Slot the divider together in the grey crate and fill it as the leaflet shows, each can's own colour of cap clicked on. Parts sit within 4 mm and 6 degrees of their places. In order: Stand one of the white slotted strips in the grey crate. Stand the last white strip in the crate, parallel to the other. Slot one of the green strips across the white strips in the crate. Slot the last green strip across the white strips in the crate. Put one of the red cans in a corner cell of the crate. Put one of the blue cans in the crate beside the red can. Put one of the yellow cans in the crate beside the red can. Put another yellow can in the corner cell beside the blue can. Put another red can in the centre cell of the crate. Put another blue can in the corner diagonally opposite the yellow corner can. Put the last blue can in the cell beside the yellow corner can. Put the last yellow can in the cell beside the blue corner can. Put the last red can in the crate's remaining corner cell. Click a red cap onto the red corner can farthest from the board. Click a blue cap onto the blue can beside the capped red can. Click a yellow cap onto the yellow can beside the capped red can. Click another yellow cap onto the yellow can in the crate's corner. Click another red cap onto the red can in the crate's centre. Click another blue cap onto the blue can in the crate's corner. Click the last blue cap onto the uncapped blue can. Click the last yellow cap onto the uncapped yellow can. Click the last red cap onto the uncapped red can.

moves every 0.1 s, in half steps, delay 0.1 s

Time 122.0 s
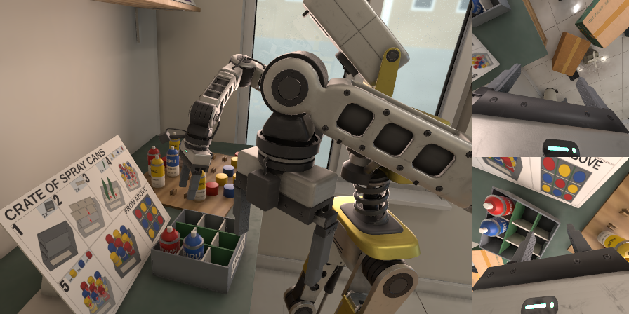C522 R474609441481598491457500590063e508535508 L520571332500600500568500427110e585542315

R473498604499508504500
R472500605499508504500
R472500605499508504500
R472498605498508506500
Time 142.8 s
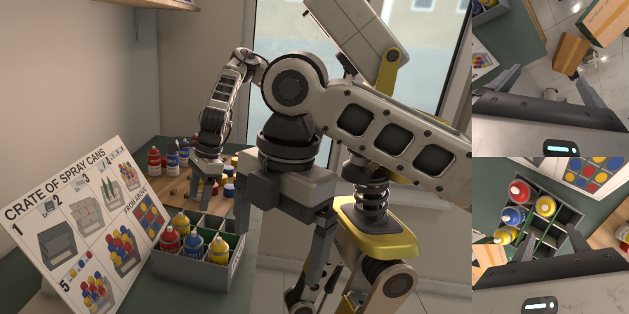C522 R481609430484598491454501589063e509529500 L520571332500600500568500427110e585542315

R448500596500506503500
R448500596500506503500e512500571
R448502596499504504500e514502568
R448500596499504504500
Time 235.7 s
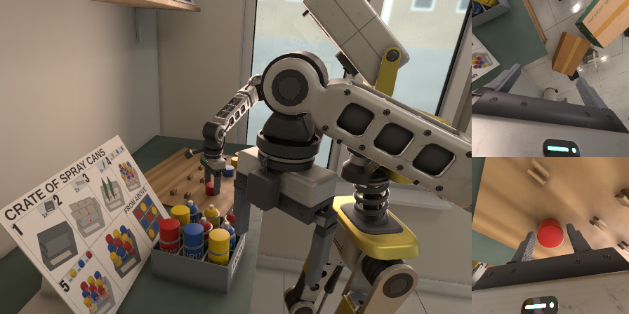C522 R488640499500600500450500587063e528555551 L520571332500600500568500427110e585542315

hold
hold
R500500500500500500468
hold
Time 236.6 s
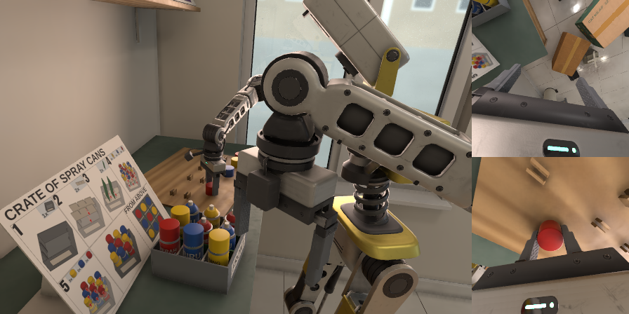C522 R488641499500600500450500587042e527555551 L520571332500600500568500427110e585542315

R500460497
R499436483
R500422463
R500428436
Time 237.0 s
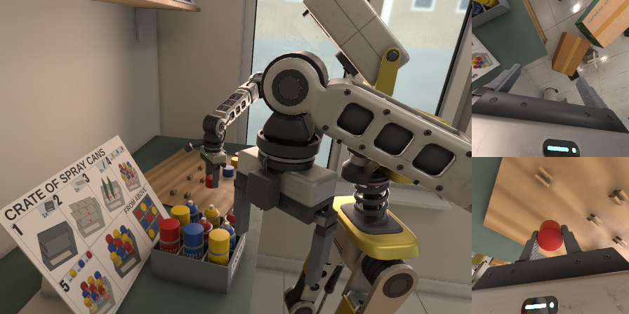C522 R488628495499600500450500587042e528551552 L520571332500600500568500427110e585542315

R500444415
R501460402e447476433
R502470398
R502474395
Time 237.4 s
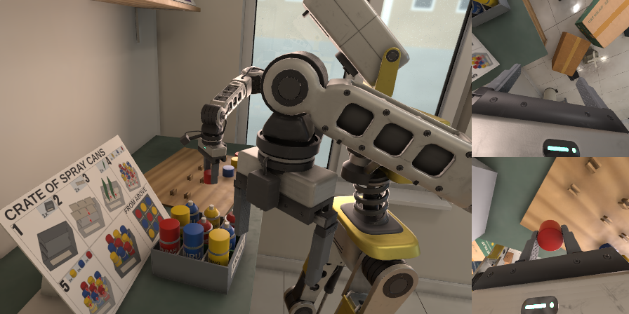C522 R488619477500600501450499587042e520547542 L520571332500600500568500427110e585542315

R502474395
R500474397
R500474397
R502474398
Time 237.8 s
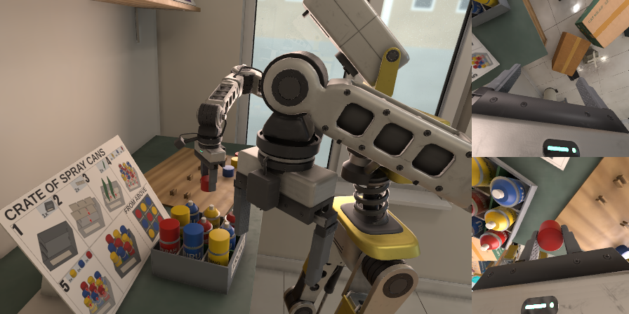C522 R488613454500600501450499587042e510544524 L520571332500600500568500427110e585542315

R502474398e483486408
R502474395e489486406
R500476397e495494403
R501484405e501500411
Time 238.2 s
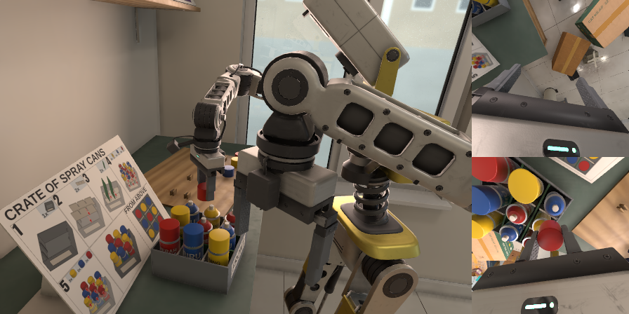C522 R489607429500600501450499587042e506542498 L520571332500600500568500427110e585542315

R502492416e506502420
R500500442497500500500
R501506469
R499506489
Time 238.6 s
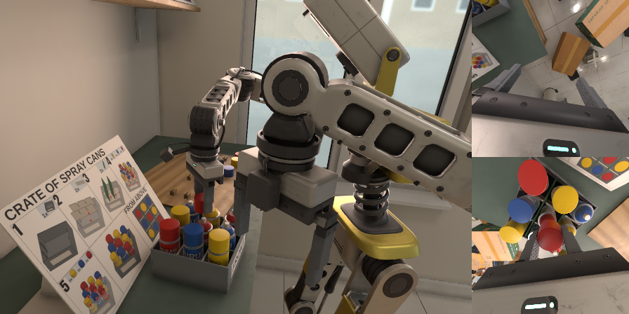C522 R489606415500600500450500587042e507543485 L520571332500600500568500427110e585542315

hold
hold
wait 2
R500514500
R501528498
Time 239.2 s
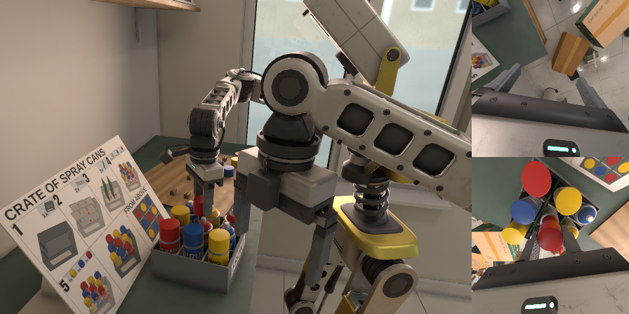C522 R489607415500600499450501587042e506544484 L520571332500600500568500427110e585542315

R501540498502500501500
R502542501
R502534501
R500524500
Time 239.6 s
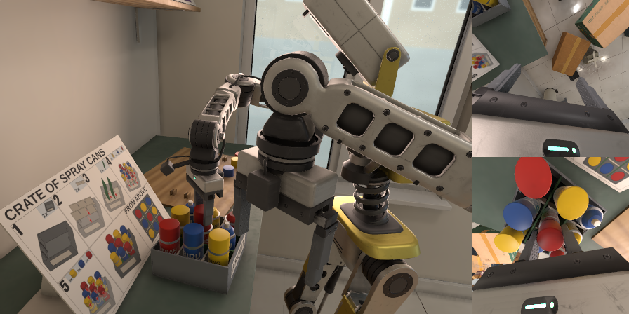C522 R489615415500600500450500587044e506547484 L520571332500600500568500427110e585542315

R501518498
R500518500
R499522502
R499526502
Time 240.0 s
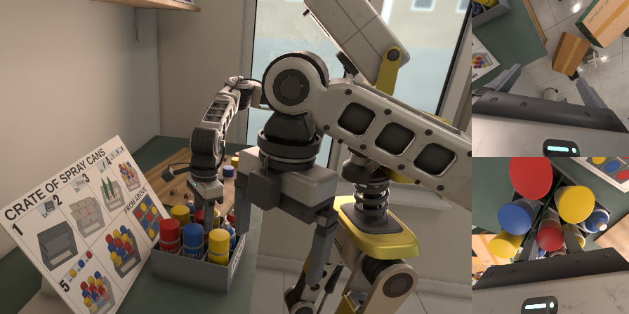C522 R489618415499600500450500587045e506549483 L520570332500600500568500427110e585542315

R499528502
R500530503
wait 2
R500524503
R500516503
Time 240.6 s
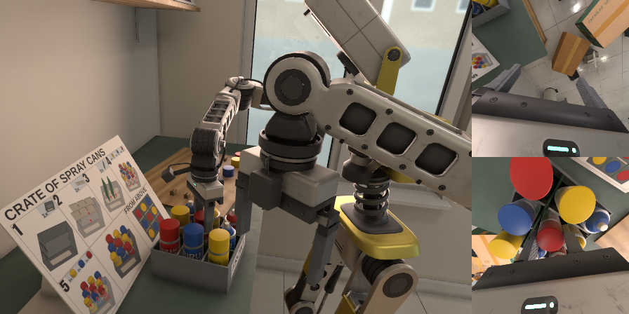C522 R489618414499600499450500587046e506549483 L520570333500600500568500427110e585542315

R500510503
R500506503
R500504503
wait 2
R500504503501500498510
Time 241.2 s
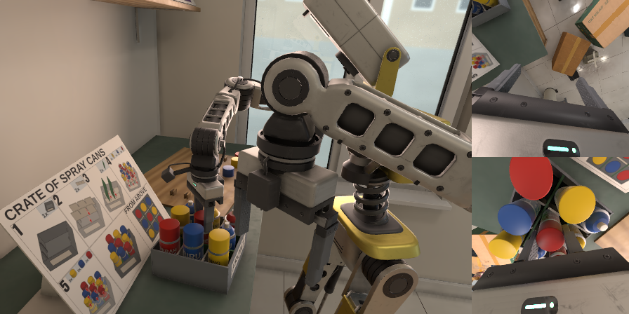C522 R489618414499600499450500587046e506549484 L520571332500600500569500427110e585542315

hold
hold
hold
hold
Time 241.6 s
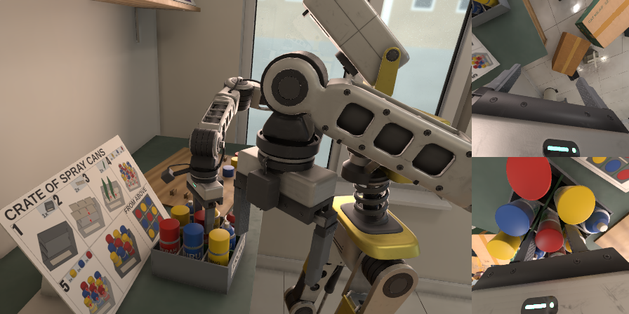C522 R489618415500600500450500587056e506549484 L520570332500600500568500427110e585542315

hold
R498482499
R500462503500500500507
R503446524
R505442549
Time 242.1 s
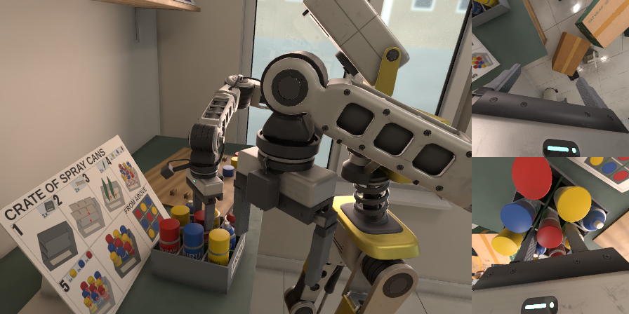C522 R489614415500600500450500587056e506547484 L520571332500600500568500427110e585542315

R507466578
R509498599
R510516607
R510518607
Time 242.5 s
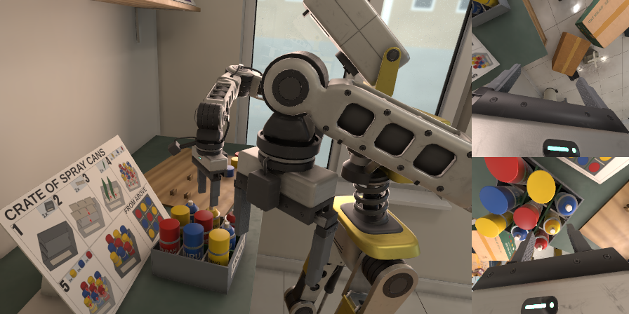C522 R491607431499600500450500587063e506542501 L520571332500600500568500427110e585542315

R511520606e519500594
R511520606
R510520607
R508518606
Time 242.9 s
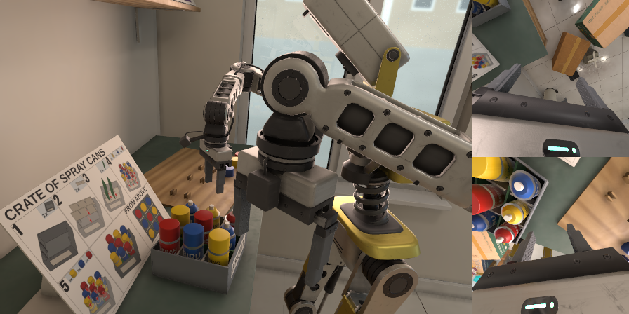C522 R494612457499600500450500587063e512543529 L520571332500600500568500427110e585542315

R510518604
R511518606
R511520606
R510520607e567512572
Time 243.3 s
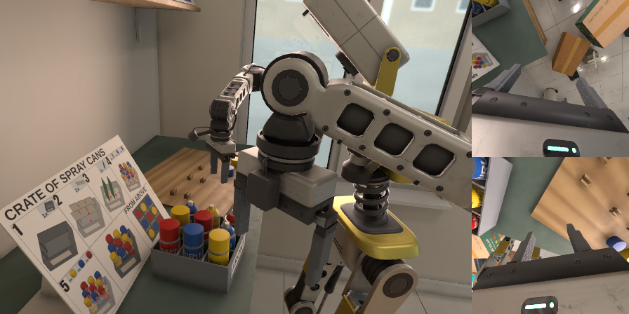C522 R496616481500600500450500587063e525547548 L520571332500600500568500427110e585542315

R508518606
R510518604
R511518606
R511518606
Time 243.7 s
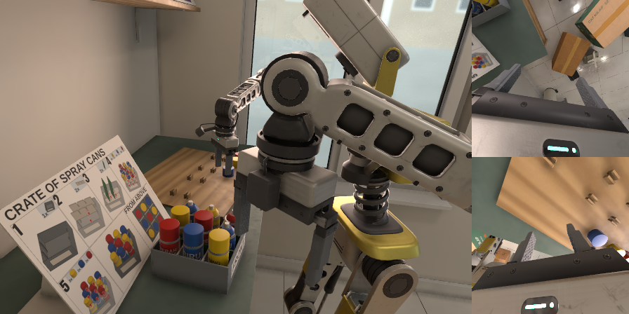C522 R498619501500600499450500587063e538549560 L520571332500600500568500427110e585542315

R510520604
R510522604
R508524597
R507526583
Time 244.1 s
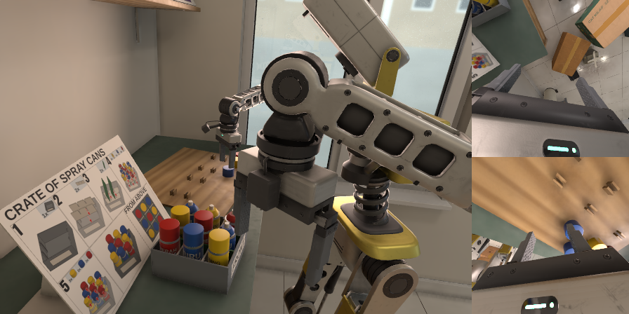C522 R501624527500600500450500587063e559555569 L520571332500600500568500427110e585542315

R505526558
R504522532
R501512514
hold
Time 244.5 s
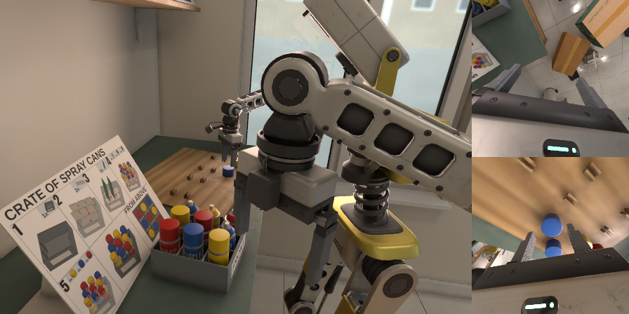C522 R502629538500600500450500587063e564556570 L520571332500600500568500427110e585542315

hold
hold
hold
R501512498
R501526498501500498500
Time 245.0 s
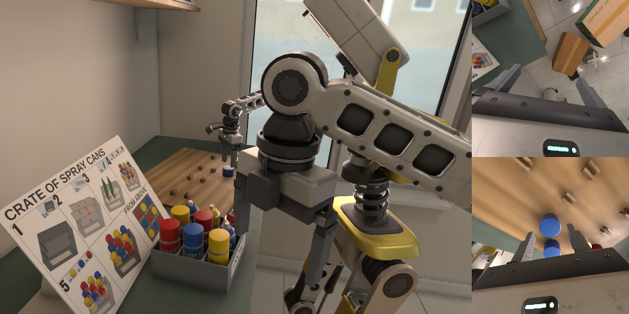C522 R502631538500600500450500587063e564556570 L520571332500600500568500427110e585542315

R501540498
R501548498
R502540501
R499524502
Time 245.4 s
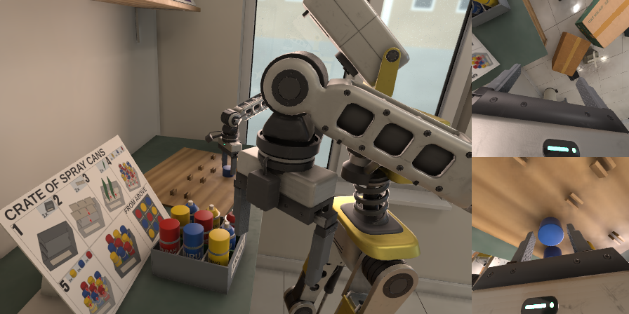C522 R502639538501600501450500587063e561556570 L520571332500600500568500427110e585542315

R500512500
hold
hold
R500500500500500500468
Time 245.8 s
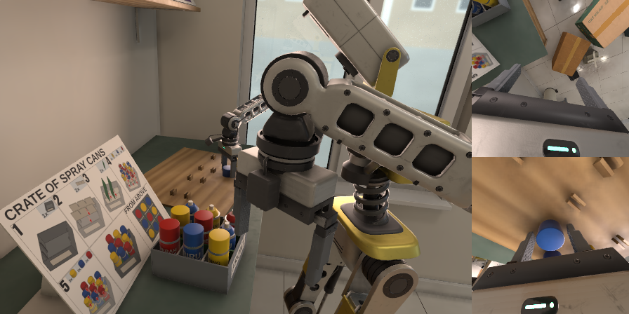C522 R502641538500600501450500587063e559556569 L520571332500600500568500427110e585542315

hold
hold
hold
hold
hold
